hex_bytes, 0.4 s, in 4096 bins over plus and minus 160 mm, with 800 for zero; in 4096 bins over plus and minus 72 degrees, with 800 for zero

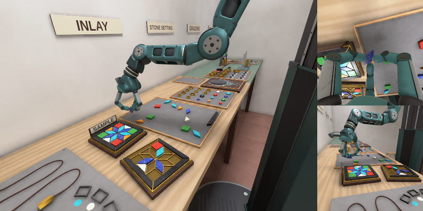R -133 291 612, 0 100 0, 97 0 23, 19, tips 0 -21 137, 14 8 136, -14 8 135. Base. Camera 352, -2 41 91, 100 5 0

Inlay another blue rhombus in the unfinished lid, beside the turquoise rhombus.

59E8907E97E4802671F9A80080080080D8008017FA7F3800800800800
